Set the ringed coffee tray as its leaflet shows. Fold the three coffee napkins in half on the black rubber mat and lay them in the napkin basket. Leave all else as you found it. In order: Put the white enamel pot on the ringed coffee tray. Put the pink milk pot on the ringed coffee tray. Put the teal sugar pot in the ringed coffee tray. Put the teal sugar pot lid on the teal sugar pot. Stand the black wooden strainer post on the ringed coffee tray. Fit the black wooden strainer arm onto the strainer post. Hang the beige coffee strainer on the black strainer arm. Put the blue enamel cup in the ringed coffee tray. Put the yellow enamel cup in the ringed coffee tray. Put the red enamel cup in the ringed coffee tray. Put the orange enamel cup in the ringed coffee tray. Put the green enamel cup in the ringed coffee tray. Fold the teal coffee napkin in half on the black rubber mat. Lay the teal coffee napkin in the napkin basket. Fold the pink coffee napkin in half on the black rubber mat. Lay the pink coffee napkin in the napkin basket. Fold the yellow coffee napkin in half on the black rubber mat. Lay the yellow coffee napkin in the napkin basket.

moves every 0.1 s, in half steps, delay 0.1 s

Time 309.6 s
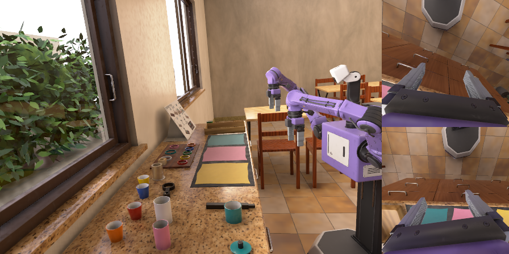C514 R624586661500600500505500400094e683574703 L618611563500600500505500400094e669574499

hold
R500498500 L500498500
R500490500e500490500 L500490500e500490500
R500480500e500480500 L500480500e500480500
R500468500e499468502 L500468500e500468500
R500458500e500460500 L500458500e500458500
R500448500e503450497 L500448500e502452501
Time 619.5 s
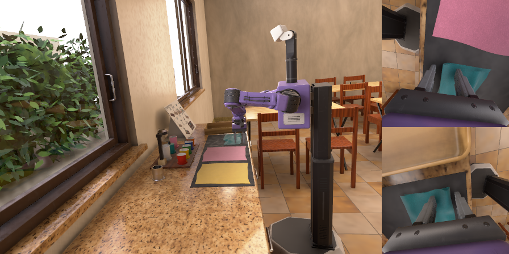C514 R576639720497600500598503482046e642579774 L568639673497600500402497517047e549551598

R497504500 L494504500
R497504500500500500493 L492504501500500500492
R494504500 L489504501
R492504501500500500486 L489502501500500500493
R492504501 L487504502
R493504502500500500490 L487504502500500500490
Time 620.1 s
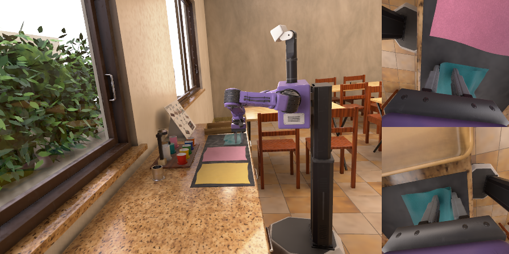C514 R575639720497600501598503482031e641579774 L566639673496600500402496517031e549551598

R493504502500500500490 L487504502500500500490
R493504502500500500493 L490504502500500500494
R490504502 L487504502
R490504502500500500492 L487504502500500500492
R493504502500500500492 L490504502500500500492
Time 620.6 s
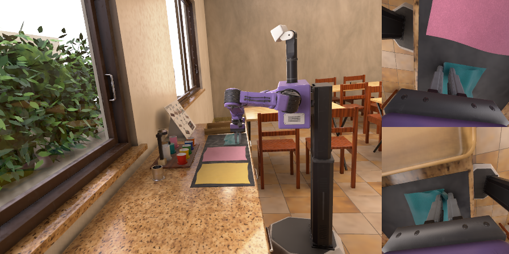C514 R574638720497600501598504483010e640579773 L564638673496600500402496517009e549551598

R495504503500500500495
R495506503500500500495 L494504500
R496506505
R496506505
hold
L496506502
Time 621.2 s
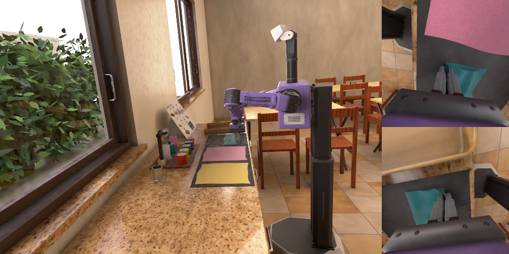C514 R574638720497600501598504483007e640579773 L564638673496600500402496517008e549551598

R499506507
L496504502
hold
R500506506500500500490
hold
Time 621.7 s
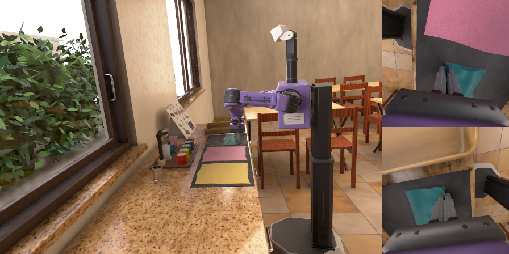C514 R573638720496600500598504483004e640579774 L564639673496600500402496517008e549551598

R500506506
hold
hold
hold
R500506506
hold
hold
hold
L497506500
hold
L497504500
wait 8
L497506500
R500506506
L497504500
hold
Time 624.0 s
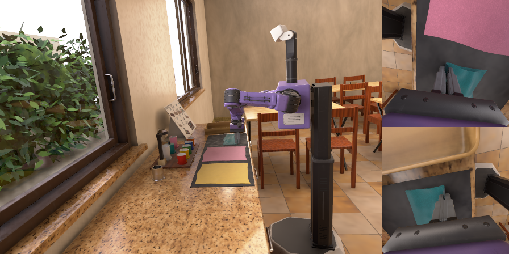C514 R573638720496600500598504483002e640579774 L564639673496600500402496517008e549551598

hold
hold
hold
L497506500
R500504506
L497504500
R500506506
hold
hold
hold
R500504506 L497506500
hold
hold
R500506506 L497504500
hold
hold
hold
hold
L497504500500500500497
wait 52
R499496504500500497500 L496494502
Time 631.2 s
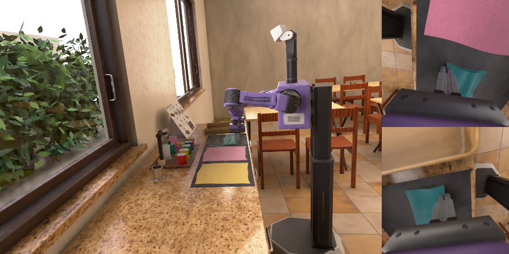C514 R573638720496600500598504483002e640579774 L564639673496600500402496517003e549551598

R496486505 L493484502
R490466505501502496500 L490462502500502497500
R489446504 L487444502
R484424500501506496500 L483424501500504497500e506466481
R480414499501508496500 L476414500498508496500e506468481
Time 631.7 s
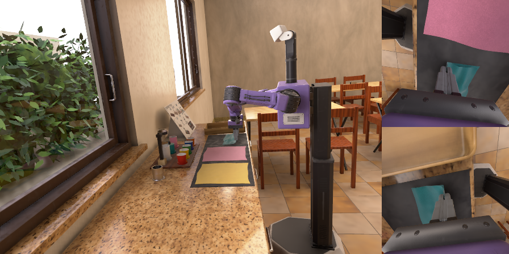C514 R571629721498600500598502481002e638574774 L561629674498600500402498519003e550546595

R474414494501512496500e465462491 L462412502498514496500e506474481
R469420490500518497500e461464487 L446418501500518497500e506478481
R465428483500524497500e456464484 L435426499500522497500e505484485
R463432479500528497500 L426432497498526499500e502492489
R464440474498530499500 L420440498500530500500e500500494
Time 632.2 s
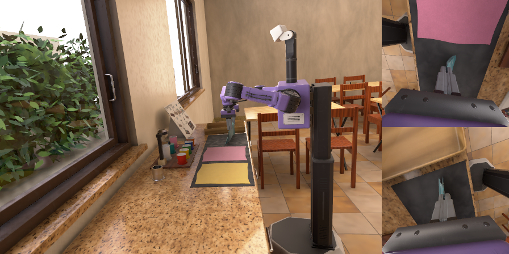C514 R564611718501600501594499467002e629565770 L549611674500600500406500533003e551542591

R462446473500530500500 L418446498500532500500e498504499
R461450472500532500500 L415450498500532500500e499504504
R461452472500532500500 L413452497500532500500e499504510
R464456474500532500500 L419456496500530500500e500504513
R467460477502528501500 L427460496499528502500e500504516
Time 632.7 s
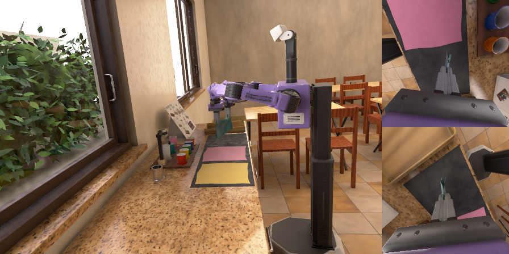C514 R556599712502600500583499444002e619557764 L530599673501600500417501556003e551543592

R474466481502524501500 L442466497500524503500
R480474483499518502500 L453474499500518503500
R486482488499512502500 L469482500502512501500
R492488494500508500500 L479488500500508500500
R496494499
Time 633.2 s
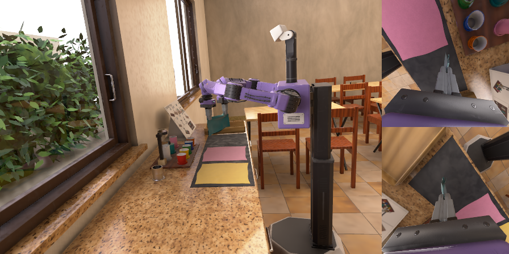C514 R551594709501600500575499434002e615552760 L519593673501600500425500567003e551543595

hold
R500500500
hold
hold
hold
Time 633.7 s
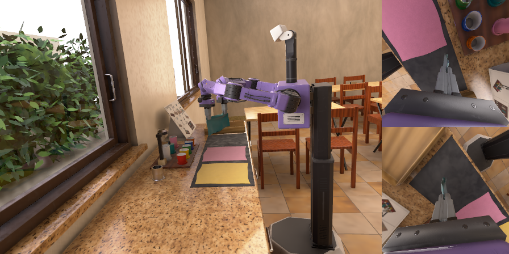C514 R551593709501600500574499433002e615551760 L519593673500600500426501567003e551543596

hold
hold
hold
hold
hold
B500500494
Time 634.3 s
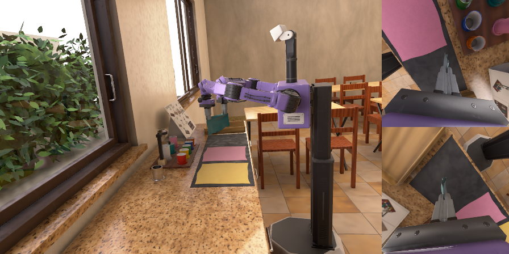C514 R551593709501600500574499433002e615551760 L519593673500600500426501567003e551543596

B500500484
L500500500 B500500472
R502500504 L502500504 B500500461
B500500451
R503500503 B500500442
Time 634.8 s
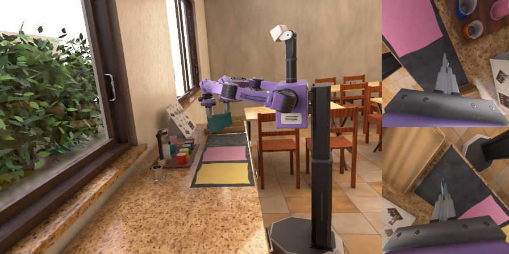C514 R559593720501600500566499425002e629551764 L523593689501600500434501575003e546543608

R503500503 B500500435
L502498501 B500500429
B500500425
B500500422
L502500501 B500500421
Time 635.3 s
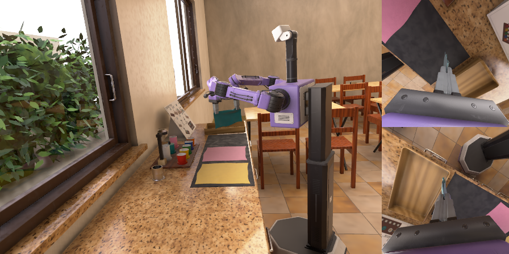C514 R581594742501600500546499411002e655551768 L538593720500600500454501589003e542543633

B500500422
B500500424
L501500498502502501500 B500500428
B500500434
L500498497 B500500442
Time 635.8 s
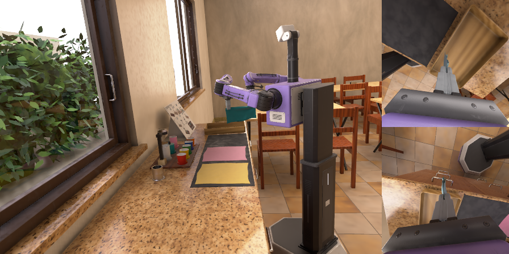C514 R615594761501600500517499402002e697551761 L568593752500600500483500599003e545543672

L497498497 B500500451
B500500461
R497500497 B500500471
L497500497500498500500 B500500482
R496500499 L495500496
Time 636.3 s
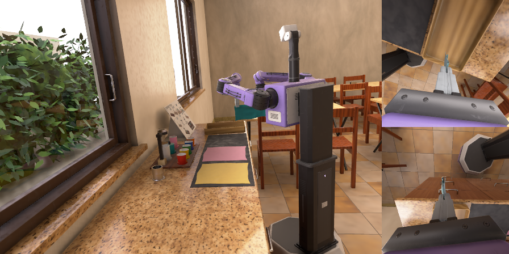C514 R632594765501600499504499400002e713551755 L584593763500600500497500600003e550543686

hold
hold
hold
L502500501
hold
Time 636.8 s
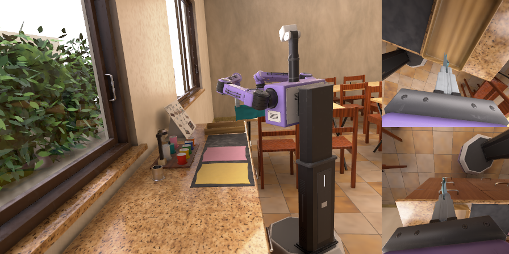C514 R631594765501600500504499400002e713551755 L583593763500600500496500600003e550543686

hold
hold
hold
R492500501503502500500 L492500503503502500500
R480500504506502500500 L481500507506502500500
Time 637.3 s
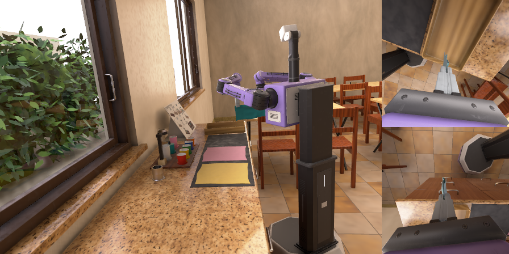C514 R631594765501600500503500400002e712551755 L583593763500600500497500600003e550543686

R458500509508504499500 L459500517508504499500
R439500513514506499500 L440502525514506499500
R418500516518510500500e422492496 L419502533517510499500
R406500517523512501500e411498493 L408502537523512498500
R399500519524512500500 L402502540523512498500
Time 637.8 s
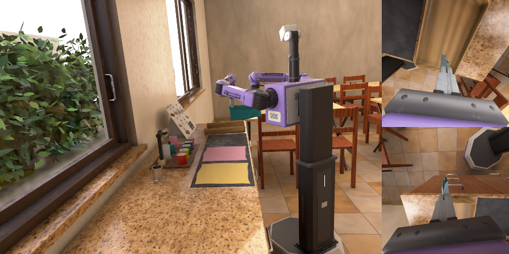C514 R617594768503599510498510401002e698549754 L569593769501599511502489599003e545546683

R399500519526512501500 L400500540524512500500
R400500522526512501500 L401500542524512500500e479530487
R400498522526512501500 L401500542525512498500e481534489
R400502522526512501500 L401506542525510498500
R402510519526510501500 L405512540524510500500
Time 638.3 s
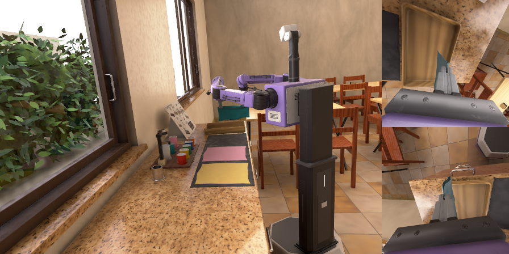C514 R594594773506596528489528405002e674548746 L547594779505596529511471595003e540553680

R418528516523510501500e411526447 L419530533521510500500
R437544512517506501500 L438544526516508500500
R464552509510504501500 L464554517
R485550505 L487550510
R499540502 L500538503
